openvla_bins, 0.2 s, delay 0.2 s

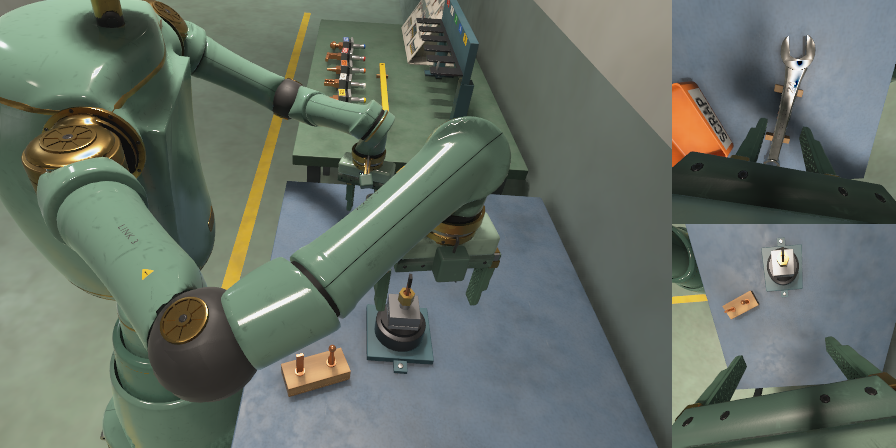R 115 91 595, -4 75 66, 99 -4 11, 110. L 58 -37 1051, -6 75 66, -94 -25 21, 46. Base. Camera 740, 5 -75 -65

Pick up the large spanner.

128 128 128 128 128 128 255 127 141 140 128 129 128 106 128 128 128
